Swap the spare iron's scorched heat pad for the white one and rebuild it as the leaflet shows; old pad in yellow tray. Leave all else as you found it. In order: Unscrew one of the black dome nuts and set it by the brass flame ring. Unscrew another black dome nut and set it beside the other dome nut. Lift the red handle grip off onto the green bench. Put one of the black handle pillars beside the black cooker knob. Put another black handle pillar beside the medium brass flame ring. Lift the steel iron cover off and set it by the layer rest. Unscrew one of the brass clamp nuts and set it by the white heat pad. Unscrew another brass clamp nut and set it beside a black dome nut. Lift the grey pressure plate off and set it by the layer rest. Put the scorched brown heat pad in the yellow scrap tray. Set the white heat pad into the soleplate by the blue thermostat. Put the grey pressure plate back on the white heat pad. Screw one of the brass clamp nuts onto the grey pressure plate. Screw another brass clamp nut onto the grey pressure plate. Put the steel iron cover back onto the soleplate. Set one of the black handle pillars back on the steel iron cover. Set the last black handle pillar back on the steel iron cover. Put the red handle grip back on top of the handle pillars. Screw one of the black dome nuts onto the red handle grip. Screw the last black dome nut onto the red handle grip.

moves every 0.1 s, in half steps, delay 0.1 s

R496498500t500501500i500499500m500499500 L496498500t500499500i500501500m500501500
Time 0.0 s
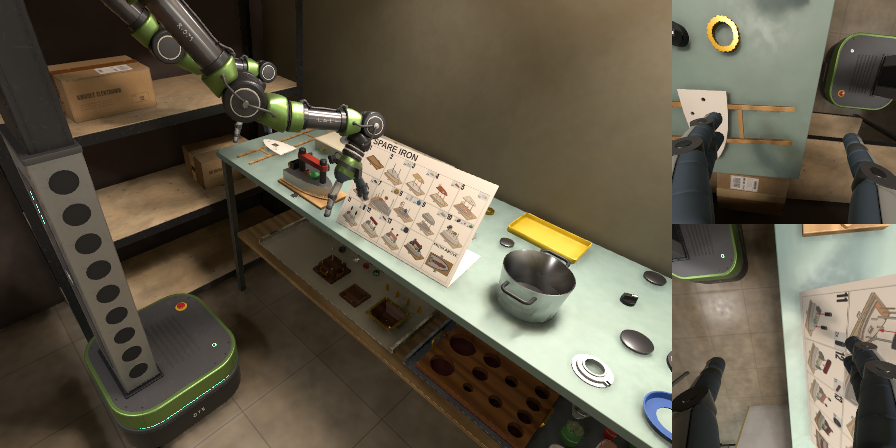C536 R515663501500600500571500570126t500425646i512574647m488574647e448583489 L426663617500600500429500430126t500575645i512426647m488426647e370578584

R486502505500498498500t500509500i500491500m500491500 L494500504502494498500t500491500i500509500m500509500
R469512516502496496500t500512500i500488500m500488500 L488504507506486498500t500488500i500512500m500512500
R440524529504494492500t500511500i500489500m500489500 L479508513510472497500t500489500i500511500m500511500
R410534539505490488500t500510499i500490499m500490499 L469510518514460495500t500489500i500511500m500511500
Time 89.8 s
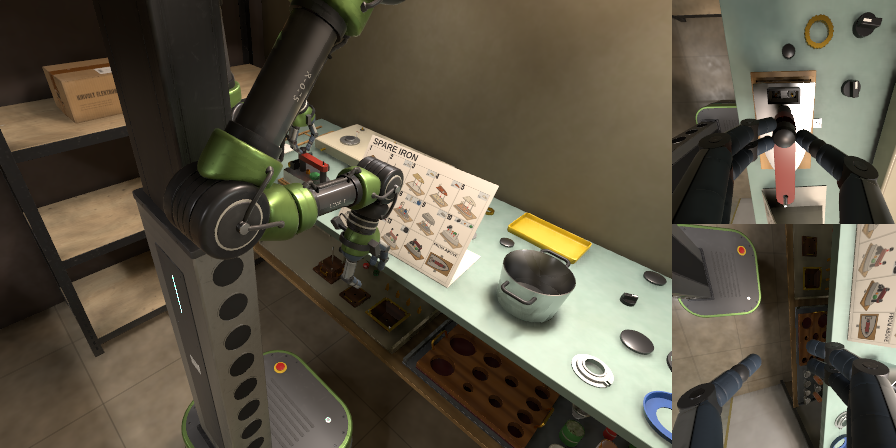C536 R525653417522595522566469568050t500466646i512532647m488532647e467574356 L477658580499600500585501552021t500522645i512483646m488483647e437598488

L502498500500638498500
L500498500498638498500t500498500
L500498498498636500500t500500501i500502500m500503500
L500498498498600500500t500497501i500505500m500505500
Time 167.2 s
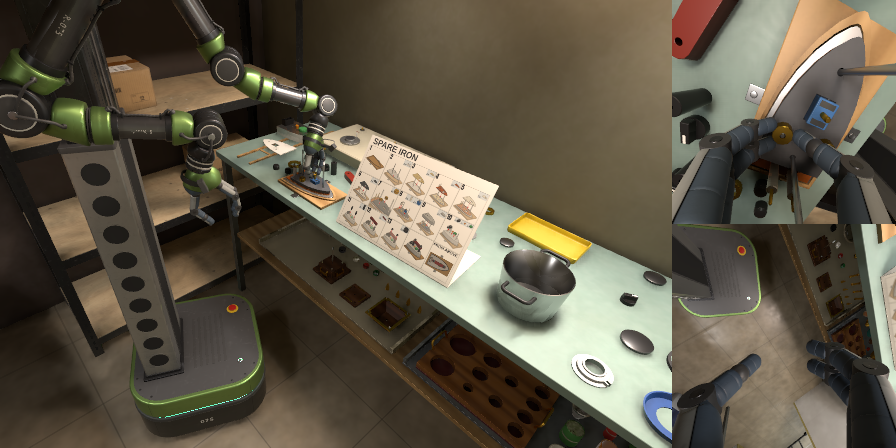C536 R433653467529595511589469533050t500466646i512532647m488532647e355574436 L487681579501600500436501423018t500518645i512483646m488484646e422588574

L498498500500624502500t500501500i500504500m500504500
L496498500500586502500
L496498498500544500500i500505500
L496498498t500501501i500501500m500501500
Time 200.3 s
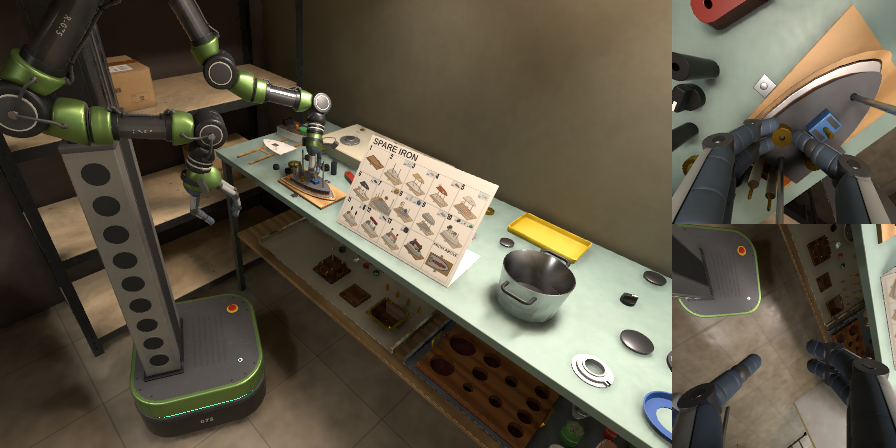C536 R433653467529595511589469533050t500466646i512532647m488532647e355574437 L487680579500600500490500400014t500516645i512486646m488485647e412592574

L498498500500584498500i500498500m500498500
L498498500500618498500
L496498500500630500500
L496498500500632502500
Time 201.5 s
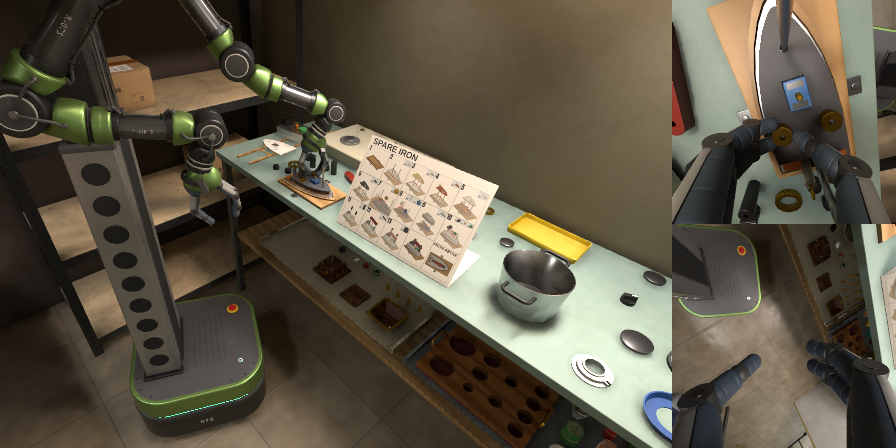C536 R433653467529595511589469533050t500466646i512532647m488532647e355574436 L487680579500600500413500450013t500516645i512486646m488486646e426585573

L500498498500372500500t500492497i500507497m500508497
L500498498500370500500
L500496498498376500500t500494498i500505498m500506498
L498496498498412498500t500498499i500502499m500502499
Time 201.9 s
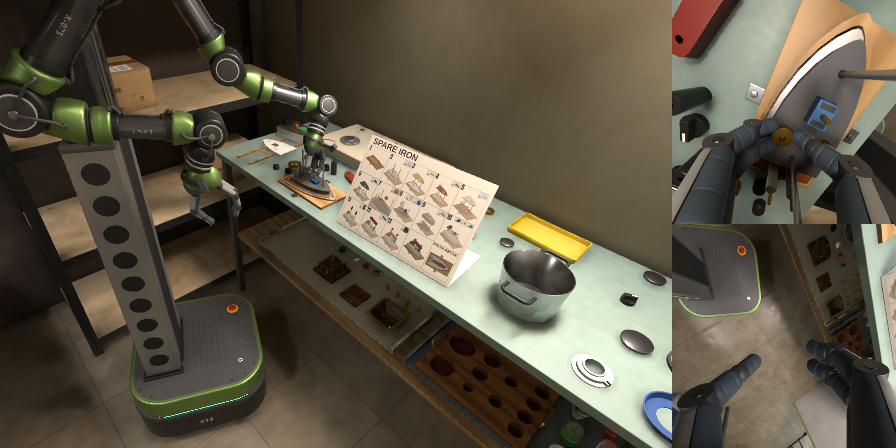C536 R433653467529595511589469533050t500466646i512532647m488532647e355574437 L487680579499600501472500404013t500516645i512486646m488486646e416590574

L498498498498460498500t500501500i500499500m500499500
L498498500500530498500t500502500i500498500m500498500
L498498500500584500500t500502500
L498498500502618500500
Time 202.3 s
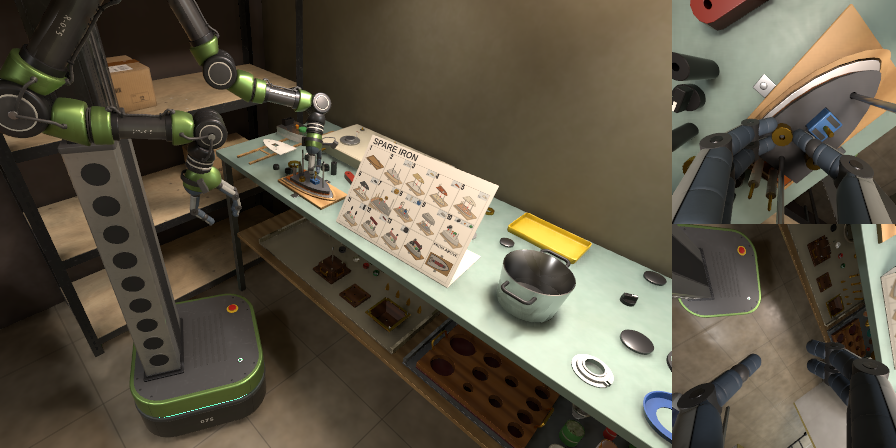C536 R433653467529595511589469533050t500466646i512532647m488532647e355574437 L487680579501600500471500404017t500518645i512484646m488484647e416590574

L496498500500630500500
L496498500500634502500t500499500
L496498500500626502500t500498501i500503501
L496496500500588502500t500502501i500504501
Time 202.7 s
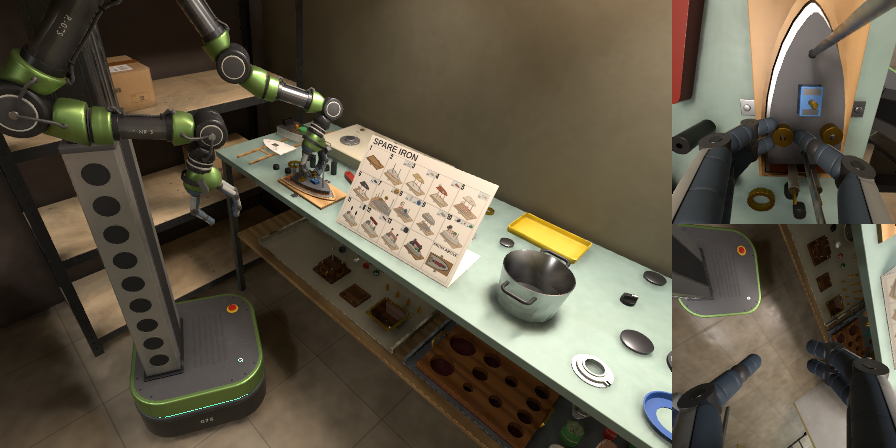C536 R433653467529595511589469533050t500466646i512532647m488532647e355574436 L487680579501600500412501453017t500518645i512484646m488484647e426585573

Li500504500
hold
L498500500500494500500t500494498i500505498m500504499
L498500500500456500500t500488496i500509496m500508497
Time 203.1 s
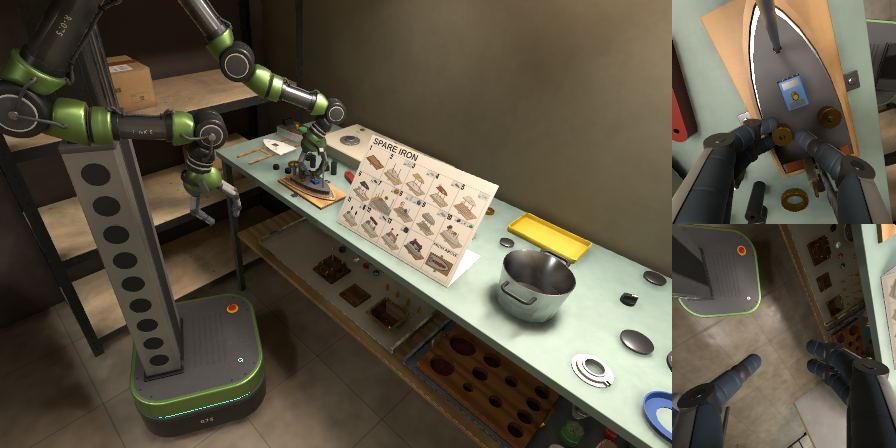C536 R433653467529595511589469533050t500466646i512532647m488532647e355574436 L487680579500600500405500470018t500520645i512486647m488484647e428585572

L498500498500412500500t500484494i500512495m500512496
L498498498500382500500
L498498498500372500500
L500498500500370500500t500489496
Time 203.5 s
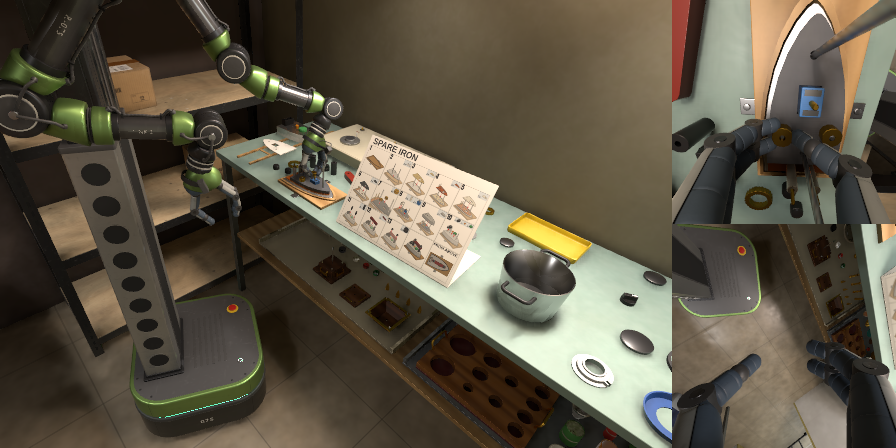C536 R433653467529595511589469533050t500466646i512532647m488532647e355574436 L487680579500600500438501421011t500515644i512488646m488486646e422588574

L500498500500376500500t500492497i500508497m500507497
L498498498498412500500t500497499i500503499m500502499
L498498498498460500500t500501500i500499500m500499500
L496498500500530498500t500502500i500498500m500498500
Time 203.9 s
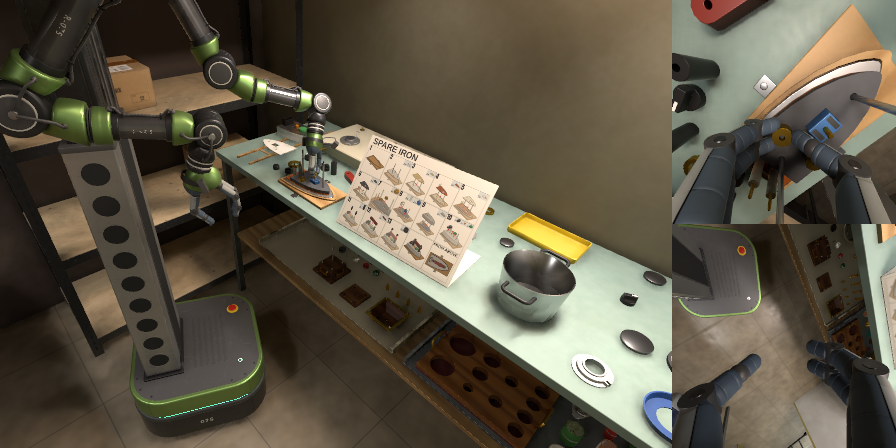C536 R433653467529595511589469533050t500466646i512532647m488532647e355574437 L487680578500600500489500401013t500516644i512487647m488485646e413591574

L496498500500584498500t500503500i500498500m500498500
L496498500500618500500
L498498500500630500500
L498498500500632502500i500501499
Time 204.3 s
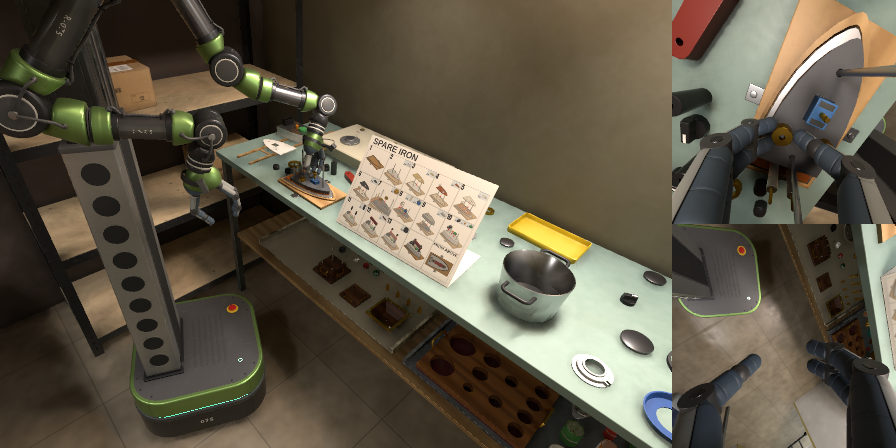C536 R433653467529595511589469533050t500466646i512532647m488532647e355574436 L487680579501600500437501423018t500519644i512484647m488483646e422588574

L496498500500626502500t500498501i500505499m500504500
L496496500500588502500i500505500
Lm500504500
Lt500499499i500502499m500501499
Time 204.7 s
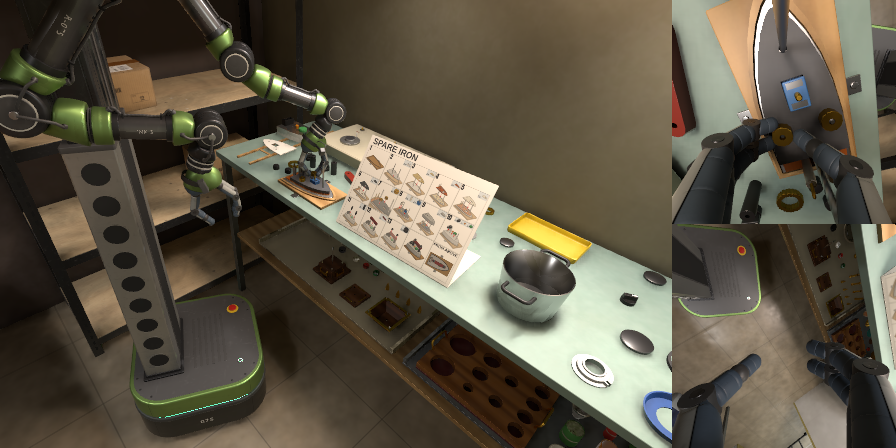C536 R433653467529595511589469533050t500466646i512532647m488532647e355574436 L487680579500600500405500470016t500518646i512485647m488484647e428585572

L498500500500494500500t500494497i500506497m500505498
L498500500500456500500t500489495i500510495m500509496
L498498498500412500500t500488495i500511495m500510496
L498498498500382500500i500511496m500510496
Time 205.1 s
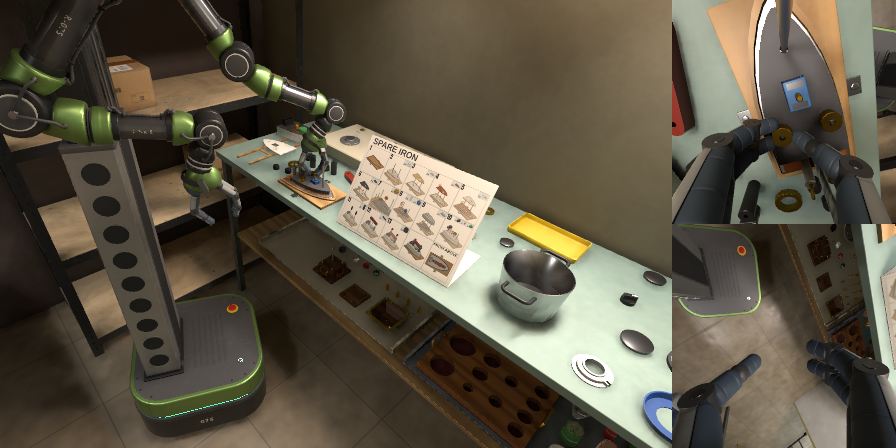C536 R433653467529595511589469533050t500466646i512532647m488532647e355574436 L487680579500600500413500450013t500516644i512487646m488485646e426585573

L498498498500372500500
L500498500500368500500
L500496498498376500500m500510497
L498496498498412500500
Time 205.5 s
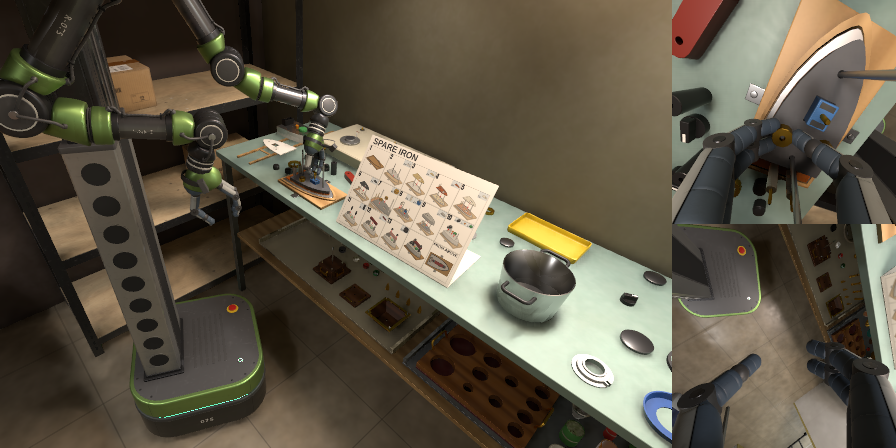C536 R433653467529595511589469533050t500466646i512532647m488532647e355574436 L487680579499600501472501404012t500516644i512487646m488485646e416590574

L498496498498454498500
hold
hold
hold
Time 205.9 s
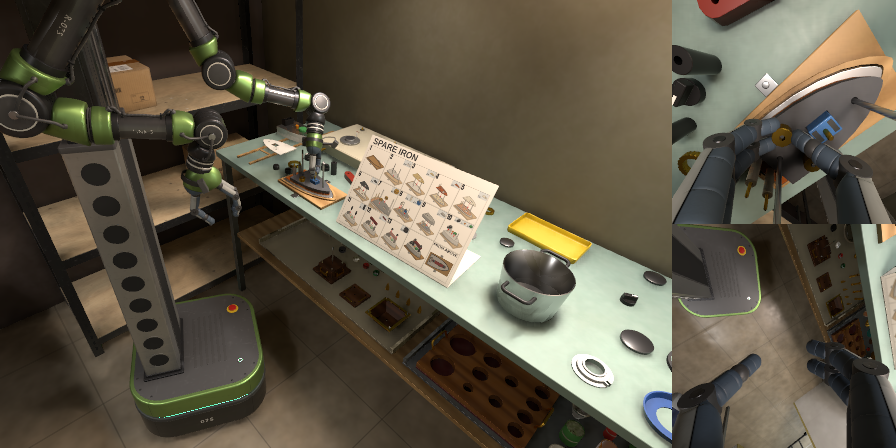C536 R433653467529595511589469533050t500466646i512532647m488532647e355574437 L487680578500600500492500400012t500515644i512487646m488485646e412592574

Lt500493497i500507497m500508497
L498498500500506500500t500498499i500502499m500503499
L498498500500542500500t500501500i500499500m500499500
L496498500500586500500t500502500i500498500m500498500
L496498500500618500500m500498500
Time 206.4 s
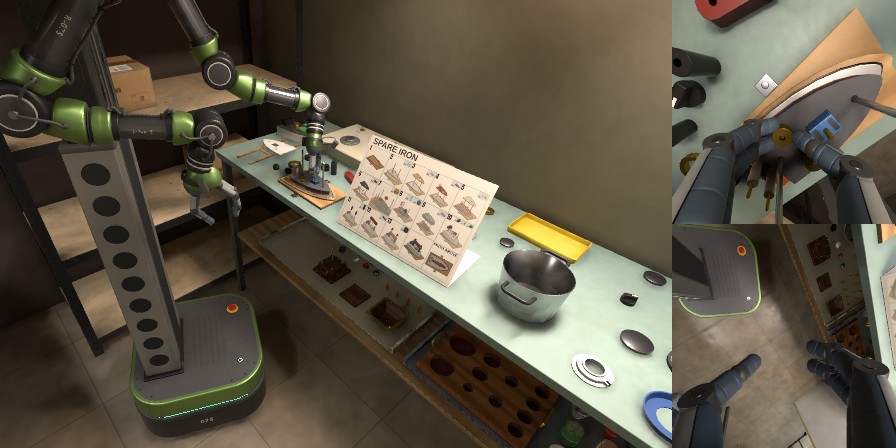C536 R433653467529595511589469533050t500466646i512532647m488532647e355574437 L487680579500600500479500402015t500517644i512486646m488484646e416590574

L496498500500630500500
L498498500500632500500
L498498500500624502500t500499501i500499500m500504500
L496496500500588502500i500499500
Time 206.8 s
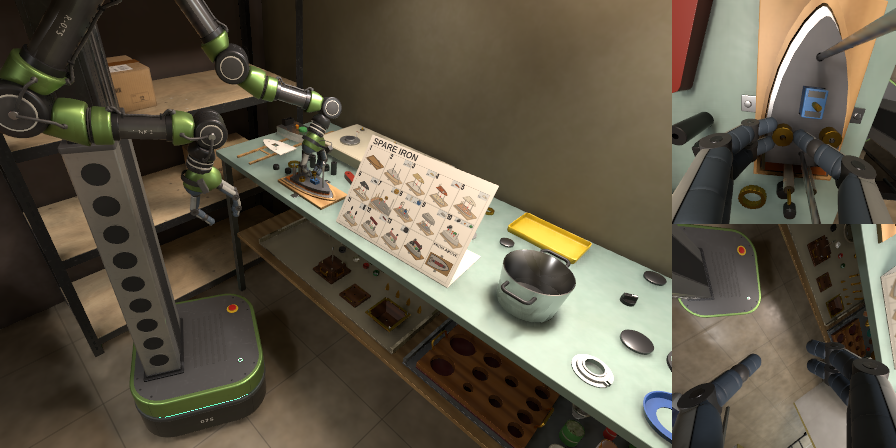C536 R433653467529595511589469533050t500466646i512532647m488532647e355574436 L487680579501600500417501445017t500518644i512484646m488483646e426585573

Lt500503501m500504500
Lt500499499i500502499m500501499
L498498498500494500500t500494498i500507498m500505498
L498500498500454500500t500488496i500511497m500509496
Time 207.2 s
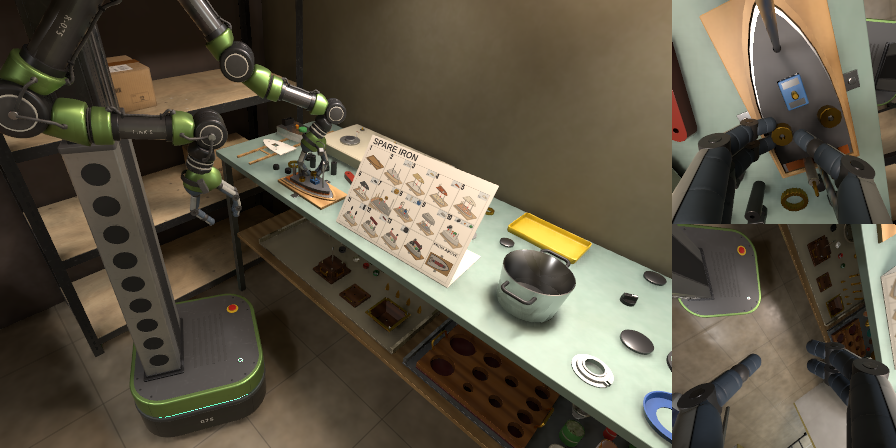C536 R433653467529595511589469533050t500466646i512532647m488532647e355574436 L487680579500600500404500471018t500519645i512483646m488485647e428585572

L500500498500412500500t500491497i500509497
L500498498500382500500t500494498i500507498m500508497
L500498498500372500500i500506498
L500498498500370500500t500493498
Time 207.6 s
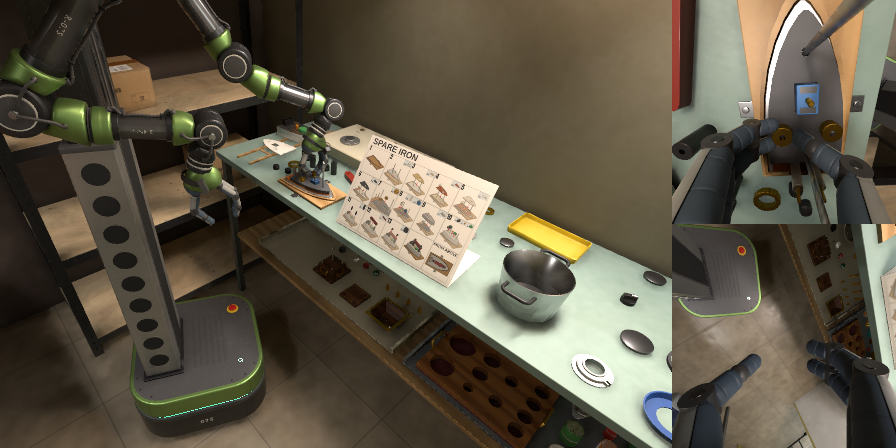C536 R433653467529595511589469533050t500466646i512532647m488532647e355574436 L487680579500600500424500435014t500517644i512486646m488485646e424586574

L500498498500376500500t500495499i500504499m500506499
L498498498498412500500t500498500i500501500m500502500
L498498498498462498500t500501500i500499500m500499500
L496500500500530498500i500499500
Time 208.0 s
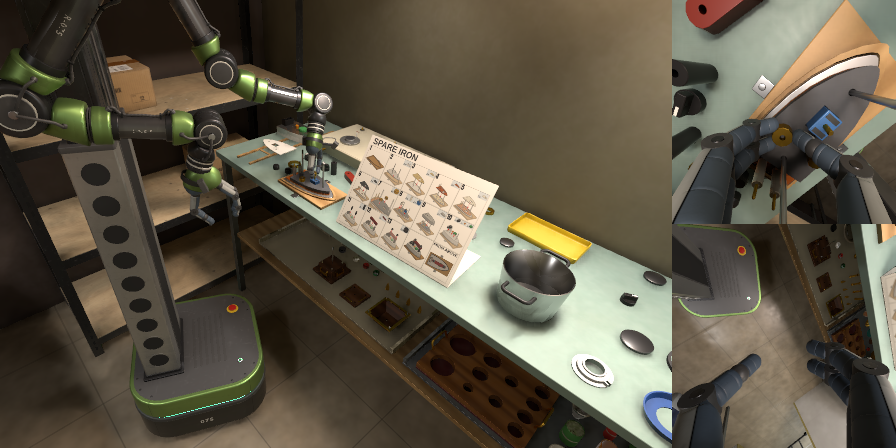C536 R433653467529595511589469533050t500466646i512532647m488532647e355574437 L487680578500600500489500401015t500517645i512485646m488484647e412592574

L496500500500584498500m500500499
L498500500500618500500
L498498500500630502500
L498498500500632502500
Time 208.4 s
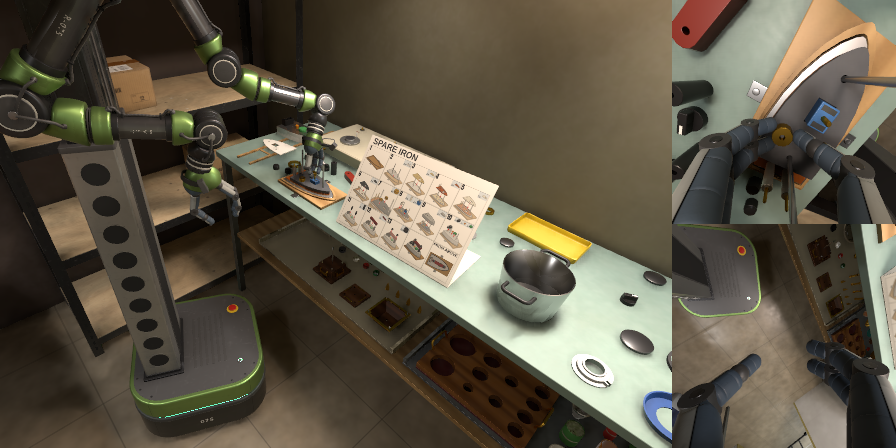C536 R433653467529595511589469533050t500466646i512532647m488532647e355574436 L487680579501600500445501417017t500518644i512484646m488484646e422588574

L496496500500626502500t500498501i500504500m500499500
L496496500500588502500t500502501
Li500504500
Lt500499500i500501500m500501500
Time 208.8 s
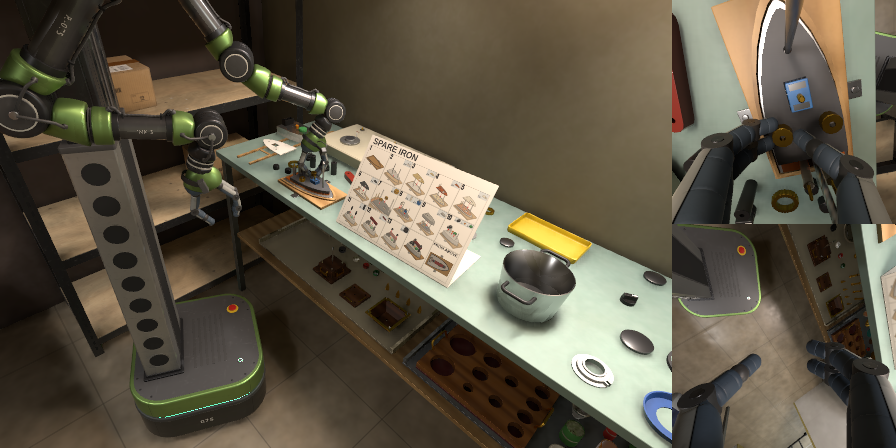C536 R433653467529595511589469533050t500466646i512532647m488532647e355574436 L487680579500600500405500468017t500519645i512486647m488483646e428584572

L496500502502494500500t500494498i500503498m500504499
L498500500500454500500t500489496i500506497m500507498
L498500500500412498500t500487495i500509496m500510497
L500498500500382498500t500493498i500506498m500506498
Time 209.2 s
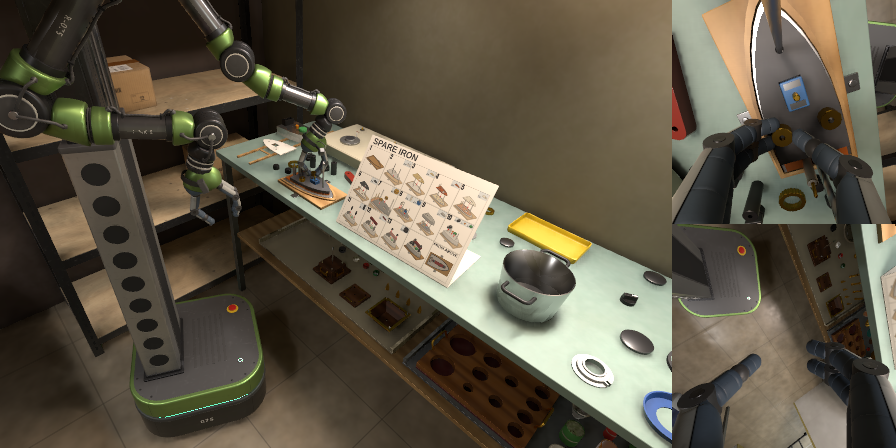C536 R433653467529595511589469533050t500466646i512532647m488532647e355574437 L487680579500600500409500457013t500516644i512487646m488485646e426585573

L500498500500372500500t500492497i500507498m500506498
L498498498500370500500t500491496i500508497m500507497
L498498498498376500500t500492497i500506498m500506498
L498498498498412500500t500498499i500502499m500502499
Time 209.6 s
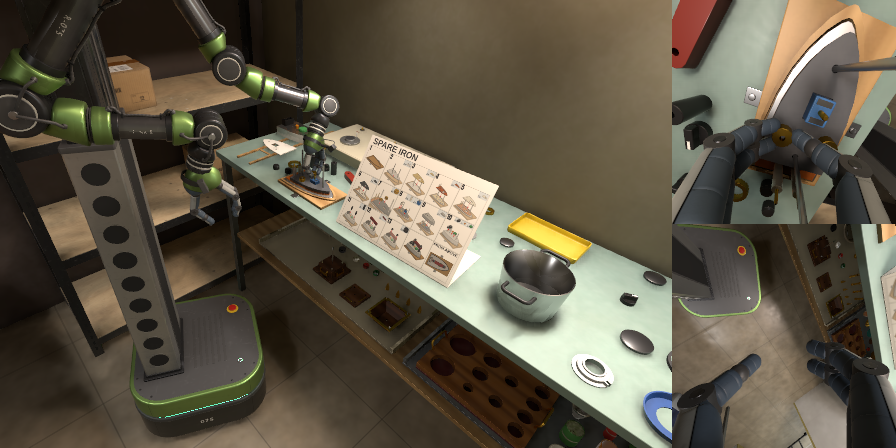C536 R433653467529595511589469533050t500466646i512532647m488532647e355574437 L487680579500600501455501411012t500516644i512488646m488485646e419589574

L498498498498460500500t500501500i500499500m500499500
L498498500500530498500t500503500i500498500m500498500
L496500500500584498500
L498498500500618500500
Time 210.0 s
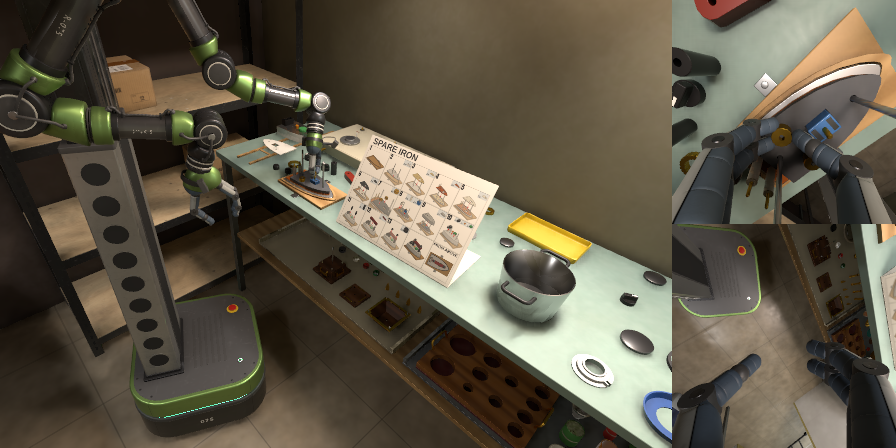C536 R433653467529595511589469533050t500466646i512532647m488532647e355574437 L487680578500600500479500402016t500518644i512485646m488484646e415591574

L498498500500630500500
L498498500500632502500
L496498500500626502500t500499501i500503500m500503500
L496496500500588502500i500504501
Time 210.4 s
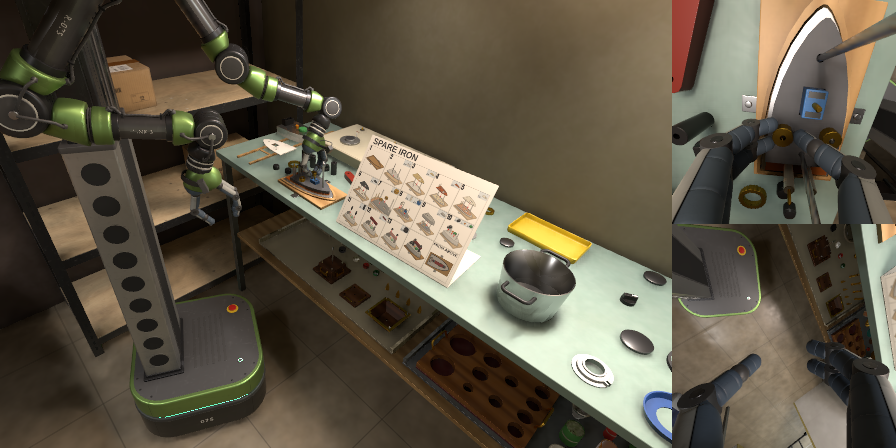C536 R433653467529595511589469533050t500466646i512532647m488532647e355574436 L487680579501600500417501445017t500519644i512485646m488483646e426585573

Lt500498501
Lt500502500i500499500m500504500
L496500500500494500500t500497499i500504498m500503499
L498500500500456500500t500492496i500508496m500507497
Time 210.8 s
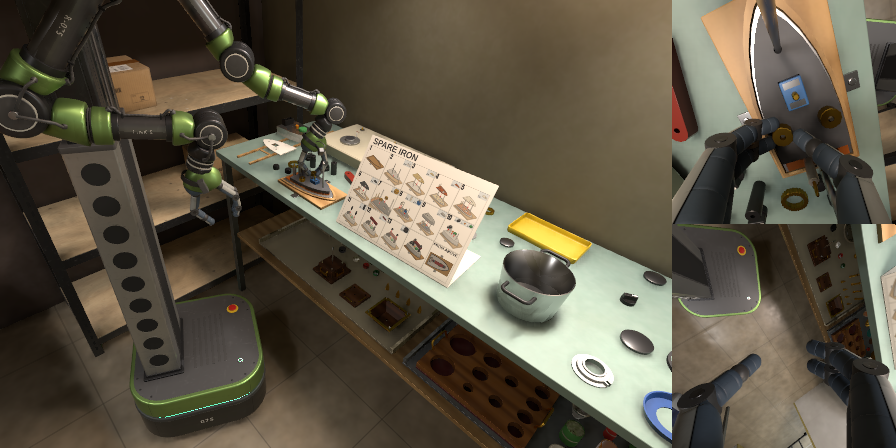C536 R433653467529595511589469533050t500466646i512532647m488532647e355574436 L487680579500600500404500471015t500518645i512486648m488485647e428585572

L498500498500412500500t500487495i500512495m500510496
L498498498500382500500i500510496
L498498498500372500500t500491497i500507497m500507497
L498498500500368500500t500490496m500510496
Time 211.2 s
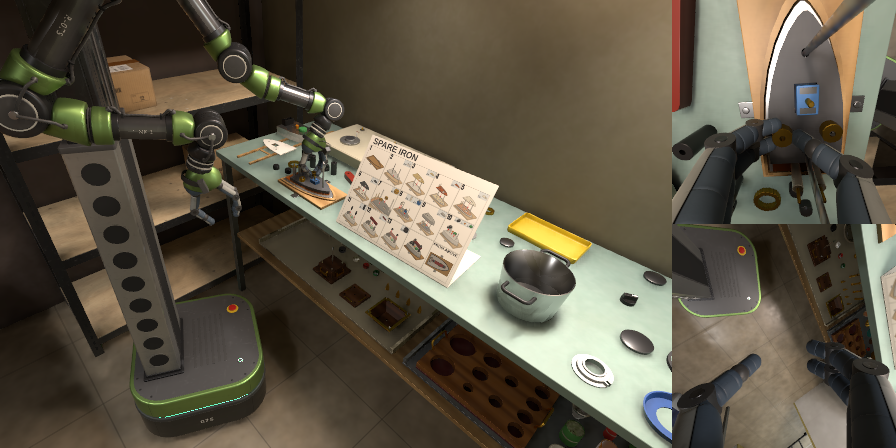C536 R433653467529595511589469533050t500466646i512532647m488532647e355574436 L487680578500600501430501428011t500516644i512490645m488484646e422588574

L496498500498374500500t500493498i500504499m500510497
L494498500498410500500t500498499i500499500m500505499
L494498500498460500500t500502500i500496501m500502499
L492498500500528500500t500504500i500494501m500501499
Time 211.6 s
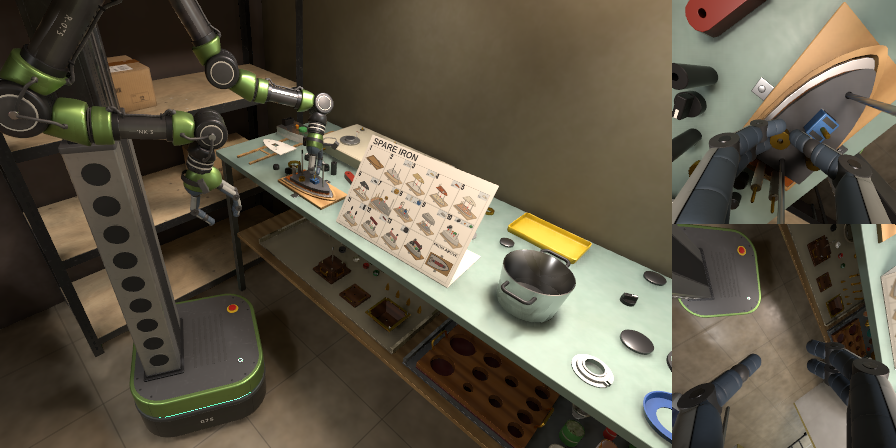C536 R433653467529595511589469533050t500466646i512532647m488532647e355573436 L488680578500600500489500401010t500514643i512493644m488481647e413592574

L492498500500584498500
L494500500500618498500
L496498500500630500500
L498498500500632502500t500499501
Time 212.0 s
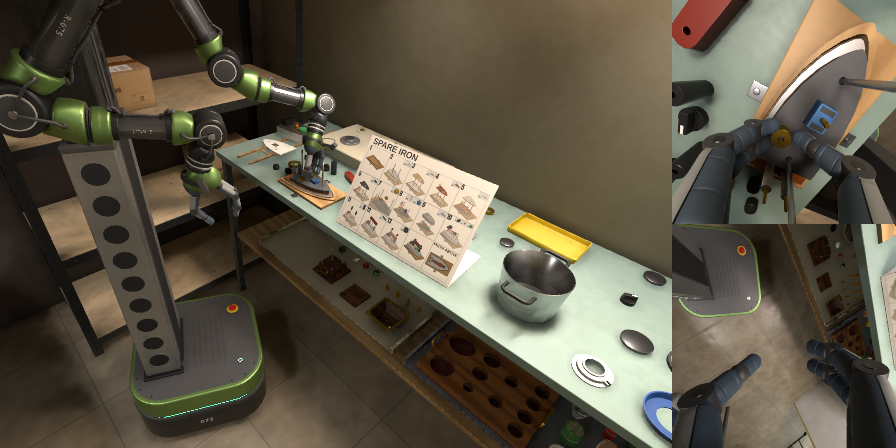C536 R433653467529595511589469534050t500466646i512532647m488532647e355574436 L487680579501600500445501417017t500518643i512486646m488481647e421588574

L498498500500626502500t500500502i500498501m500504500
L498496500500588502500t500504502m500505500
hold
Lt500498500i500501500m500501500
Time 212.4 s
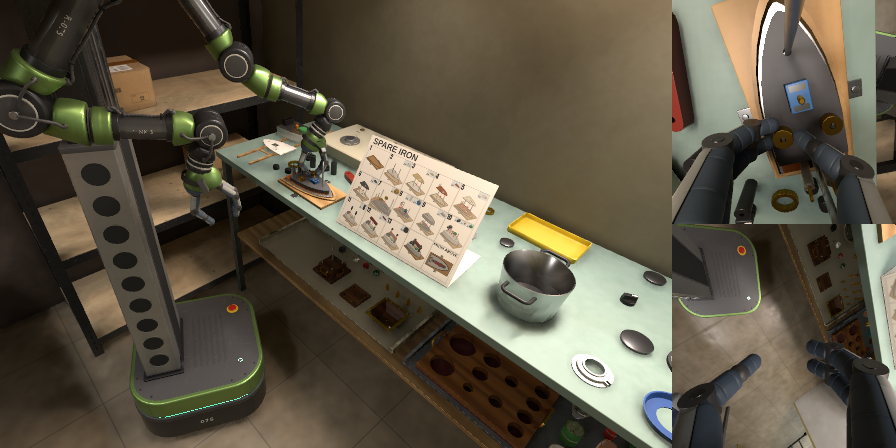C536 R433653467529595511589469533050t500466646i512532647m488532647e355574436 L487680579500600500405500468018t500520645i512485647m488484647e428585572

L496500500500494500500t500493498i500505498m500504498
L498500500500454500500t500488496i500508497m500507497
L498500498500412500500
L500498498500382500500t500494498i500504499
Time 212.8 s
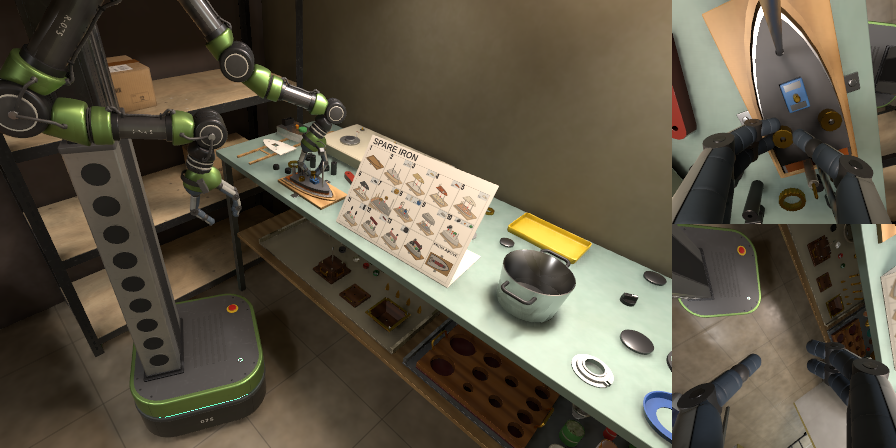C536 R433653467529595511589469533050t500466646i512532647m488532647e355574437 L487680579500600500410500457013t500516644i512489645m488484646e426585573

L500498498500372500500
L500498500500370500500t500493498m500508497
L498498500498376500500t500492497m500511496
L496494498498412498500t500491497i500501500m500513495
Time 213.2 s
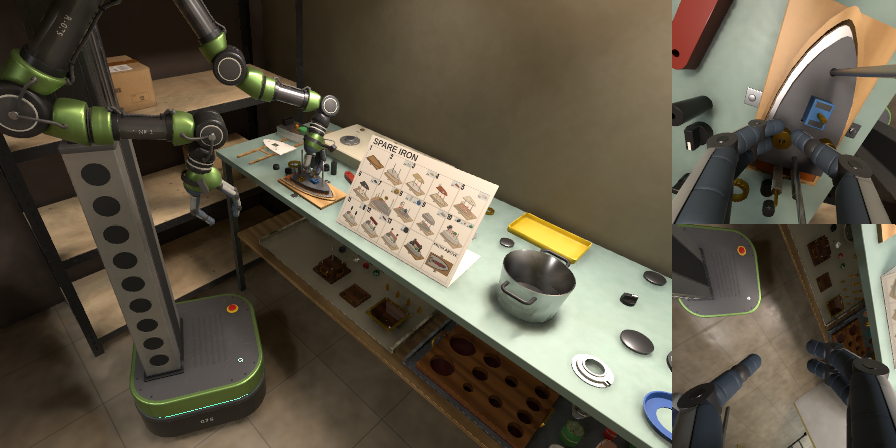C536 R433653467529595511589469533050t500466646i512532647m488532647e355574437 L488680578499600501463501407011t500515644i512493644m488482647e416590574

L494490498498454498500t500491496m500515494
Lt500491497i500502500m500518494
Li500503499
hold
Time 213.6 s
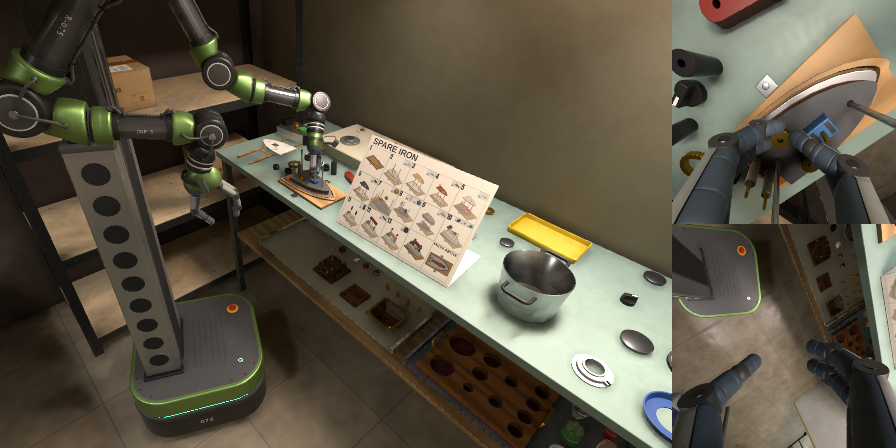C536 R433653467529595511589469533050t500466646i512532647m488532647e355573436 L488679578500600500492500400009t500513644i512493645m488482647e411592574

Lt500491497i500503499
Lm500518493
hold
hold
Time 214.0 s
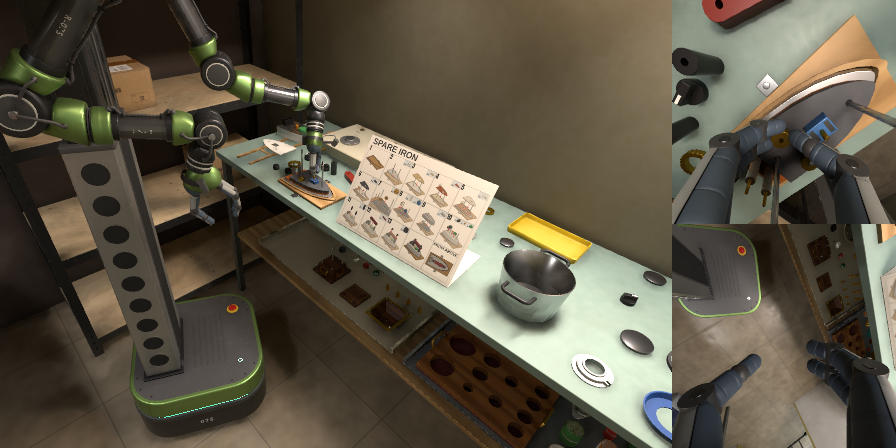C536 R433653467529595511589469534050t500466646i512532647m488532647e355574437 L488679578500600500492500400009t500514644i512493645m488482647e411592574

L496480500
L496458500
L496422502502498500500
L496398506502494500500t500494498i500499500m500515494
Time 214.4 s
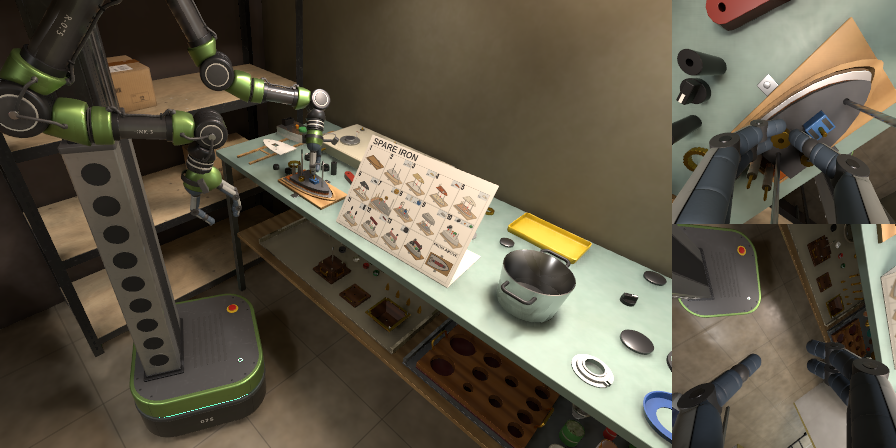C536 R433653467529595511589469533050t500466646i512532647m488532647e355574436 L487675578500600500492500400009t500514644i512494645m488483647e409593573

L487388517500478500500
L476396531500460500500t500493497i500500501m500516494
L464424544500442500500t500491497i500502500m500517494
L457454552500430500500t500489496i500503499m500518493
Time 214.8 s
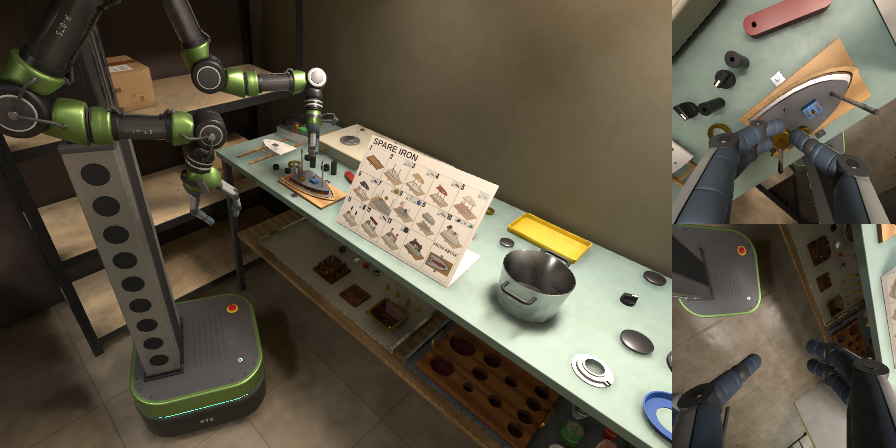C536 R433653467529595511589469533050t500466646i512532647m488532647e355574437 L485656582501600500507500400009t500514644i512493645m488483647e400596572

L453482556500424500500
L453500558500420500500
L453516560500420500500
L453526560500420500500t500494498i500498501m500514495
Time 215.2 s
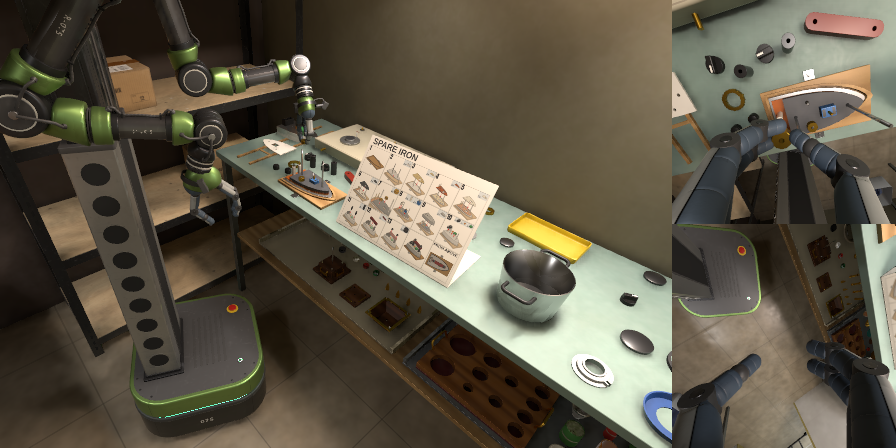C536 R433653467529595511589469533050t500466646i512532647m488532647e355574437 L477653592500600500551500414009t500514644i512494645m488483647e389598569

L453534558500420500500
L453538558502420500500t500493497i500499500m500515494
L453544558502420500500t500491497i500501500m500516494
L453548558502422500500t500490496i500503499
